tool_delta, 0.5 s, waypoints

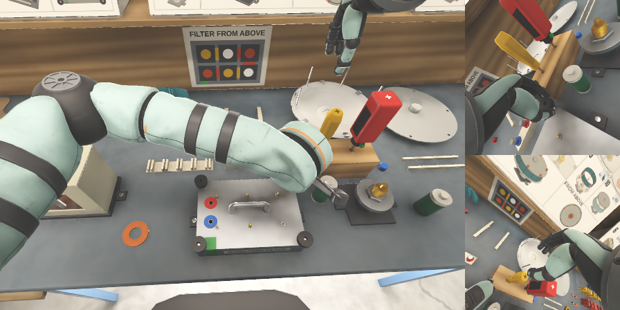R 160 194 324, 0 100 0, 14 0 99, 41, tips 12 13 104, 20 66 105, 6 66 105. L 132 416 254, 0 100 0, -42 0 -91, 20, tips 13 -23 104, 20 -55 105, 5 -56 105. Base. Head -3 46. Camera 1346, 0 81 59, 100 -1 0

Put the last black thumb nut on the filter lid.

R500500500500500500501t499500500i500500500 L498501499500500500485t501489497i499504499m501507498 B500500500
